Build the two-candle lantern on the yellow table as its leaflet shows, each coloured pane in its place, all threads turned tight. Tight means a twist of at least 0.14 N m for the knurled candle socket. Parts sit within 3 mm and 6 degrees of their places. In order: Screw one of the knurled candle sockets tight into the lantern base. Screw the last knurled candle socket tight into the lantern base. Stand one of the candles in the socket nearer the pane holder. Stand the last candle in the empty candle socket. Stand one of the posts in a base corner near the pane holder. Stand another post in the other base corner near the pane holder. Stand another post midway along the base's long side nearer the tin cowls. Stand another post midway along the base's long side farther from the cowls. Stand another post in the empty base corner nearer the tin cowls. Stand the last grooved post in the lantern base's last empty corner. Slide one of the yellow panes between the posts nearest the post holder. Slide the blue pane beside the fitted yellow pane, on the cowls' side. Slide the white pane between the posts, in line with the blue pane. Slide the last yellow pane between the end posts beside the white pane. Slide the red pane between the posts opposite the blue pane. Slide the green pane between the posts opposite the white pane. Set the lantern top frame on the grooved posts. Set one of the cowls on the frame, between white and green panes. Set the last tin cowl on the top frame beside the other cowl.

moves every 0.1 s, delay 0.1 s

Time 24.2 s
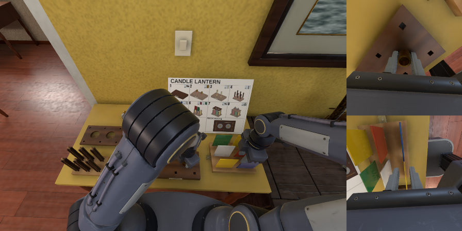C551 R571649312500600500496500400023e582538255 L515677317500600500557500418027e496550282

L498499498500550500500e481496518
L498499499500561500500
L499499499500561500500
L499499499500562500500
L499499499500563500500
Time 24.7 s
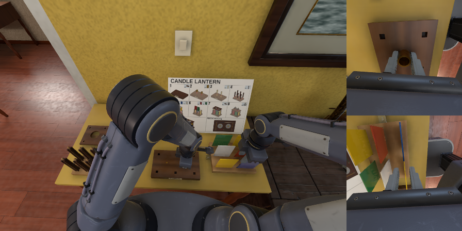C551 R571649312500600500496500400023e582538255 L515676317500600500472500404027e489549290

L499499499500562500500
L499499499499562500500
L499499499499561500500
L499499500500562500500
L500499500500562500500e479507522
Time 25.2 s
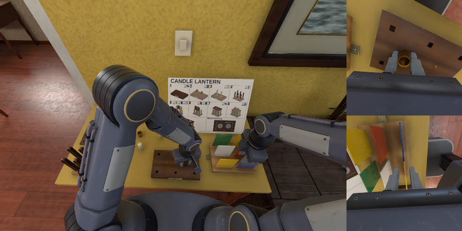C551 R571649312500600500496500400023e582538255 L515676317500600500401500485027e480550299

L500499500500561500500
L500499499500561500500
L499499499500562500500
L500499499500561500500
L500499499500562500500
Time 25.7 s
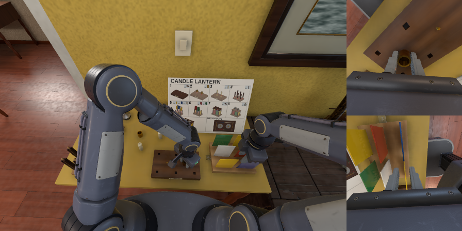C551 R571649312500600500496500400023e582538255 L515677317500600500443500582027e470554309

L500499499500561500500
L499499499500562500500
L499499499500562500500
L499499499500563500500
L499499499500561500500
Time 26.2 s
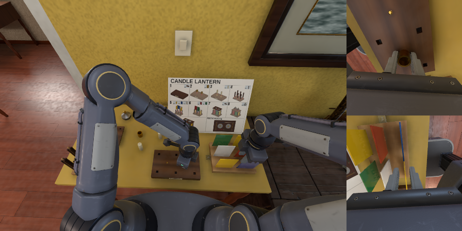C551 R571649312500600500496500400023e582538255 L515677317500600500549500587027e462560317

L499499498500562500500
L499499499500562500500e486517514
L499499499500563500500
L499499499500562500500
L500499499500562500500
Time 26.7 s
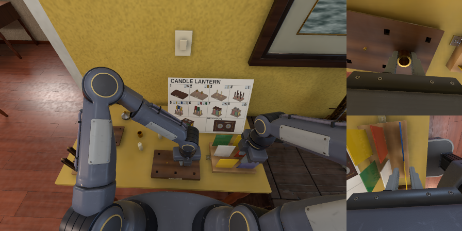C551 R571649312500600500496500400023e582538255 L515677317500600500600500494027e455568324

L500499499500563500500
L500499499500558500510
L499499499500538500508e493511507
L499499499500514500500
hold
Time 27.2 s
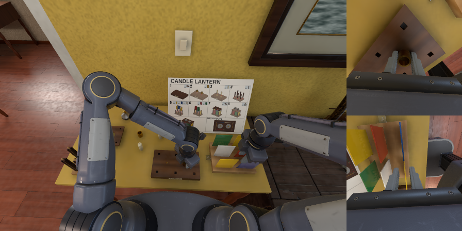C551 R571649312500600500496500400023e582538255 L515677317500600500558500419035e451575329

L500500499500496500500
L500500499500475500500
L499500499500452500500
L499499499500440500500
L499499499500439500500
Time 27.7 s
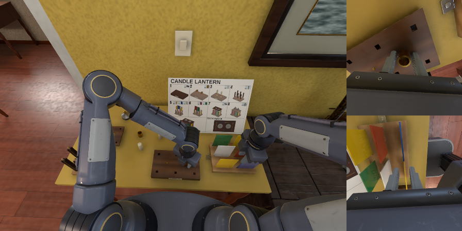C551 R571649312500600500496500400023e582538255 L515677317500600500587500451035e452573328

L500499500500437500500e509487490
L499500499500438500500
L499499499500438500500
L499499499500438500500
L500499499500438500500
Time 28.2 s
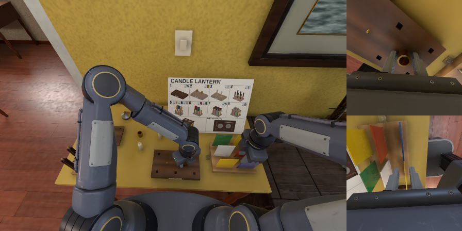C551 R571649312500600500496500400023e582538255 L515676317500600500582500557035e457565322

L500500499500437500500
L499499499500439500500
L499499499500437500500e513489487
L499499499500438500500
L499500500500438500500
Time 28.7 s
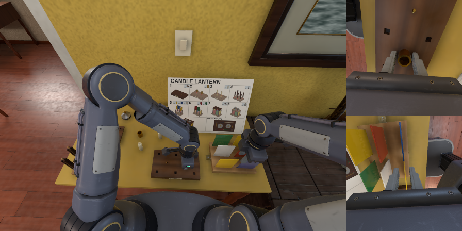C551 R571649312500600500496500400023e582538255 L515677317500600500483500599035e465558314

L499500500500438500500
L500499499500438500500
L500499499500438500500
L499499499500438500500
L499499499500439500500
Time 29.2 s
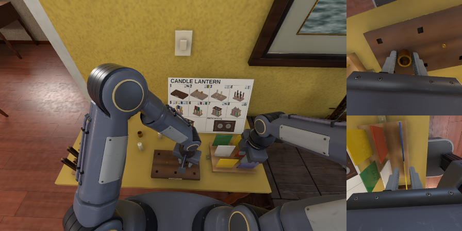C551 R571649312500600500496500400023e582538255 L515677317500600500404500528035e474552306

L499499499500438500500
L499500499500438500500
L499500499500438500500
L499499499500439500500e516498484
L499499499501439500500
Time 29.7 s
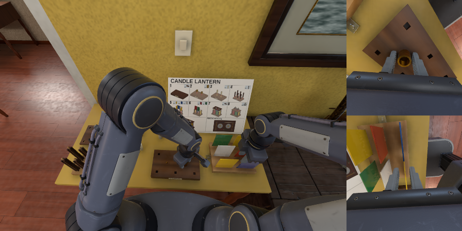C551 R571649312500600500496500400023e582538255 L515677317500600500433500426035e483550296

L499500499501438500500
L499500499500439500500
L499499500500438500500
L499499500500441500486
L500499499500464500500
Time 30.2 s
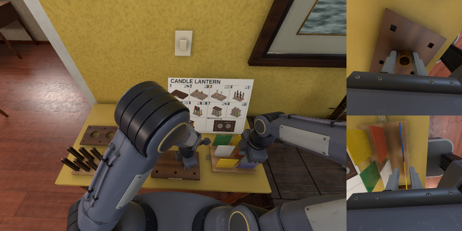C551 R571649312500600500496500400023e582538255 L515677317500600500538500408035e493550286

L499500499500486500500
hold
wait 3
L499499499501500500492
hold
hold
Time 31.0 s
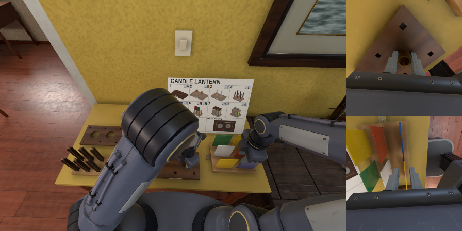C551 R571649312500600500496500400023e582538255 L515677317500600500558500418027e496550283

L499500499500525500500
L499500499500550500500
L499500499500560500500
L499500499500561500500
L499500499500561499500
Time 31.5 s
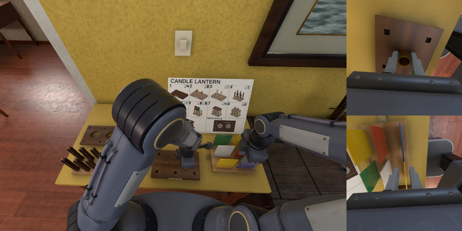C551 R571649312500600500496500400023e582538255 L515677317500600500495500400027e492549287

L499500500500562499500
L499500500500562500500e479502522
L499500500500562500500
L499500500500561500500
L499500500500561500500
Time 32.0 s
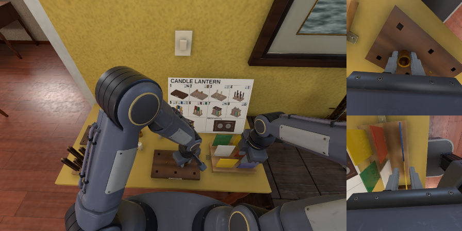C551 R571649312500600500496500400023e582538255 L515677317500600500408500461027e482550298

L499500500500561500500
L500500500500561500500
L500500500500561500500
L500500500500561500500
L500500499500562500500
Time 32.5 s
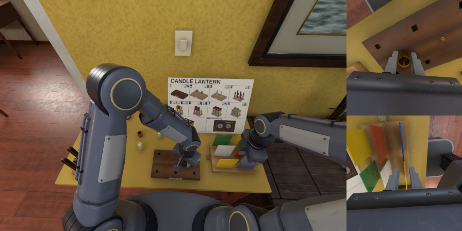C551 R571649312500600500496500400023e582538255 L515677317500600500423500564027e473553307

L500500499500561500500
L500500499500561500500
L500500499500561500500
L500500499500561500500e483516518
L500500499500561500500
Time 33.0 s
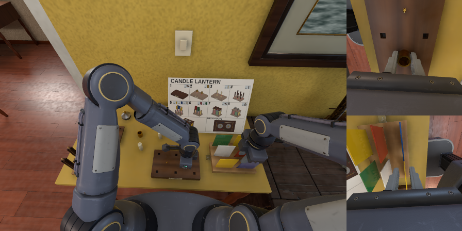C551 R571649312500600500496500400023e582538255 L515677317500600500524500597027e464558315

L500500498500560500500
L500500498500561500500
L500500498500562500500
L500500499499561500500
L500500499499560500500
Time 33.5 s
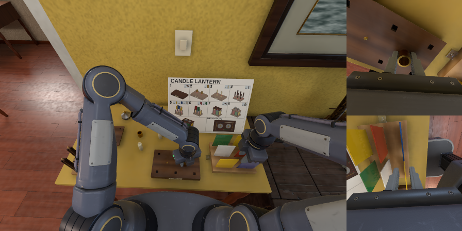C551 R571649312500600500496500400023e582538255 L515677317500600501597500523027e457566322

L499500499500562500500
L499500499500561500500
L499500499500559500500e490516511
L499500499500551500500
L499500499500542500500
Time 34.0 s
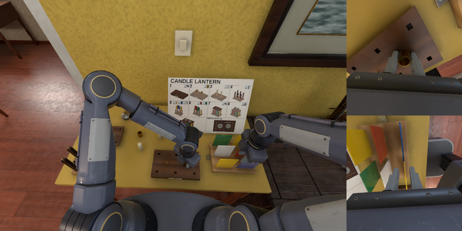C551 R571649312500600500496500400023e582538255 L515677317500600500566500425027e452574328

L499500499500531500500
L499500499500521500500
L499500499500511500500
L499500499500505500500
hold
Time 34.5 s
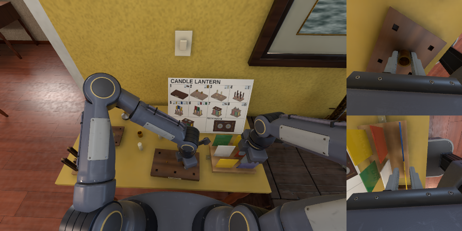C551 R571649312500600500496500400023e582538255 L515677317500600500532500405028e450577330

hold
L499500499500501500510
hold
hold
hold
L500499499
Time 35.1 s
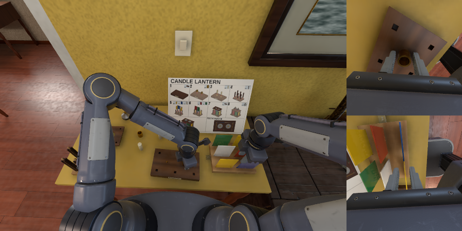C551 R571649312500600500496500400023e582538255 L515677317500600500530500405038e450577330

hold
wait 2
L499491499
L499482500500499500500
L497472502500497500500
L492467505500493500506
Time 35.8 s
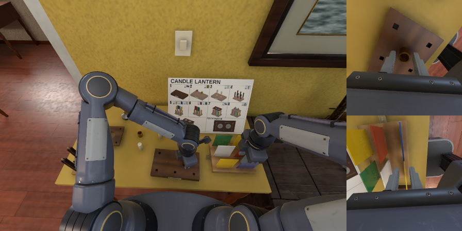C551 R571649312500600500496500400023e582538255 L515672317500600500531500405038e449575329

L481472512500483500500
L469483520500473500500e466487485
L459492528500463500500
L452497534500456500500
L448499536500452500500
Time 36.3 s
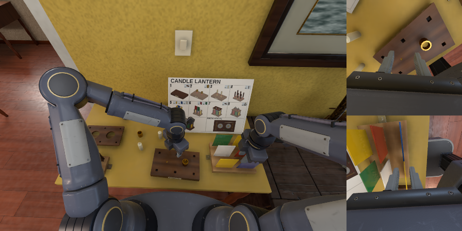C551 R571649312500600500496500400023e582538255 L501662327500600500570500428044e434566321

L446500537500451500500
L446500537500450500500
L446500537500451500500
L448500536500452501500
L450502535500454501500
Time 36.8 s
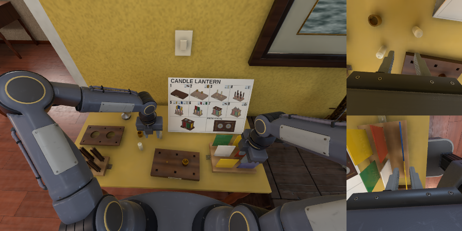C551 R571649312500600500496500400023e582538255 L473662347501600500600499509044e419561310

L458510530500461501500
L466518523501470500500e491511506
L480521513501482500500e494513509
L490519505500491501500
L498510501
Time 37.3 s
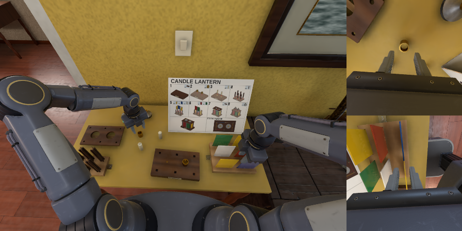C551 R571649312500600500496500400023e583538255 L455670359501600500580500560044e414565310

L500503500501500500500
hold
hold
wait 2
L501499499
L502500499
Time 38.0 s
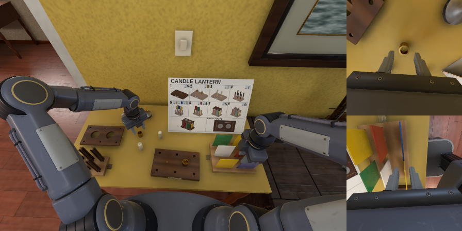C551 R571649312500600500496500400023e582538255 L455672359500600500579500561044e414566311

hold
hold
hold
L499505499500498500500
L499511500500496500500
L499519500500493500500
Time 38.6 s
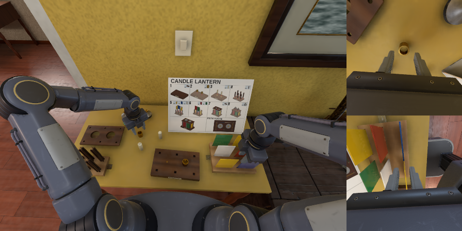C551 R571649312500600500496500400023e582538255 L455673359500600500578500563044e414566312

L499523500500492500500
L499522500500493500500
L499516499500495500500
L499508499500497501500
hold
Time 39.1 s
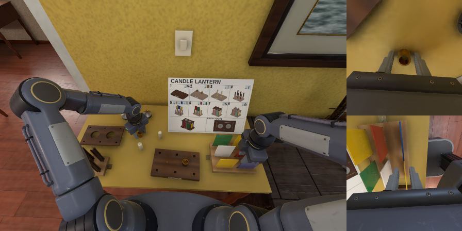C551 R571649312500600500496500400023e582538255 L455683359500600500571500571044e416571316

hold
hold
hold
L500499499500500499478
hold
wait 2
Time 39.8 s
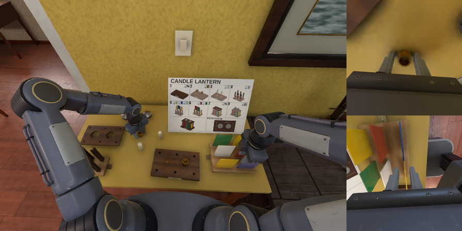C551 R571649312500600500496500400023e582538255 L455683359500600500570500571035e416572317

hold
hold
L500499499500500501492
hold
hold
hold
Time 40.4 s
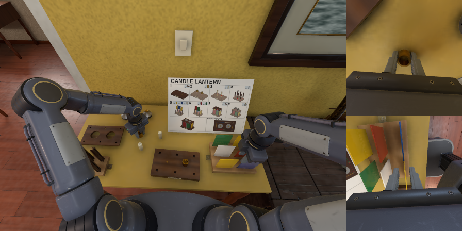C551 R571649312500600500496500400023e582538255 L455683359500600500570501571027e416572317

L501491499501494499500
L502481497501486500500
L504470495500475500500
L506464493499466500500
L508466491500457500500
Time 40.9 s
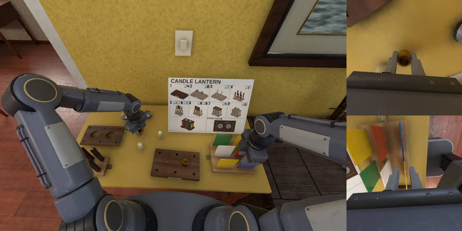C551 R571649312500600500496500400023e582538255 L456675358500600500549500587027e417566313

L511474489500452500500
L512486486500449500500
L513495485499449500500
L514499484500450500500
L516499482500449500500e517490496
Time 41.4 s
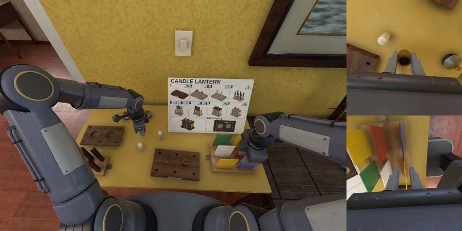C551 R571649312500600500496500400023e582538255 L462666352500600500465500594027e425555307

L517499481500450500500
L518499481500449500500
L517499481500450500500
L518499480500448500500
L518499479500449499500
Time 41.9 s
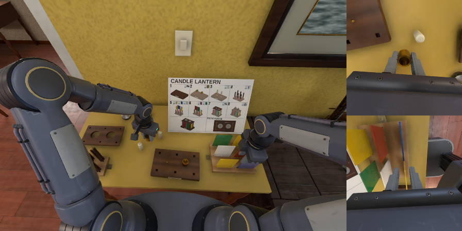C551 R571649312500600500496500400023e582538255 L471666343500600500405500530027e436550304

L518499479500448499500
L517499480500449500500
L518499480500449500500
L518499481500450500500
L517499481500449500500
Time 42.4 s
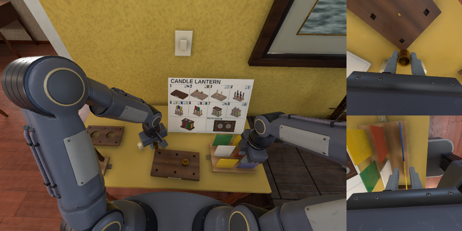C551 R571649312500600500496500400023e582538255 L481666333500600500419500441027e449544299

L516499481500450500500
L515500482500450500500
L514500484500450500500
L513499486500449500500e522497486
L511499487500449500500
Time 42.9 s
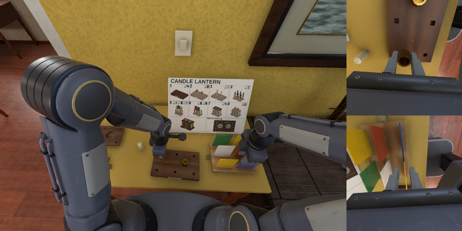C551 R571649312500600500496500400023e582538255 L489666324500600500497500400027e463541291

L509499488500451500500
L507499490500457500500e524499483
L506500492500464500500e527501481
L504500495501476500500e522502485
L502501498501485500500e515502491
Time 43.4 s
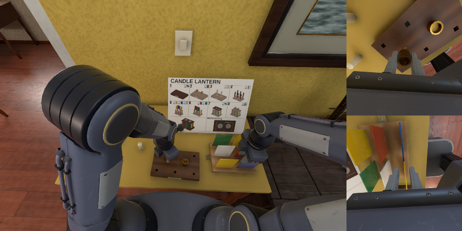C551 R571649312500600500496500400023e582538255 L493666319500600500567500426027e476540283

L500505499
L499509499e510505505
L499507498500500500500e508504504
L499502499e503502501
Le500501500
